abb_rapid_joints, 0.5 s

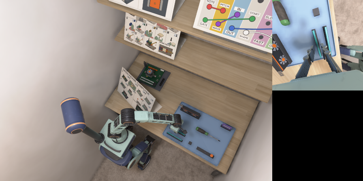R joints 58 24 3 105 -2 51 37, 297 -389 76, 0 0 -100, -100 3 0, 26. Torso joints 261. Base. Camera -65 -619 1800, 26 37 -89, 52 -83 -19
MoveAbsJ [58.3,24.2,3.4,104.8,-1.6,51.2,37.4], vmax, fine, tool0;
g_MoveTo 26.0;
Set_torso [260.6];
Set_base [0.0,0.0,0.0];

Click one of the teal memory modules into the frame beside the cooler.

MoveAbsJ [58.0,25.2,3.2,105.6,-1.8,49.3,37.7], vmax, fine, tool0;
g_MoveTo 21.0;
